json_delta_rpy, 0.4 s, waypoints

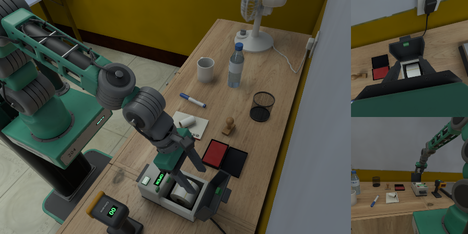R 645 0 186, 45 0 -89, 0 -100 0, 59. Camera 773 -271 804, -34 55 -76, 89 46 -7

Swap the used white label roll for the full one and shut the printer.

{"arm": {"position": {"x": 86.7, "y": 0.1, "z": 14.2}, "rotation": {"roll": 0.1, "pitch": -2.8, "yaw": 0.0}}}
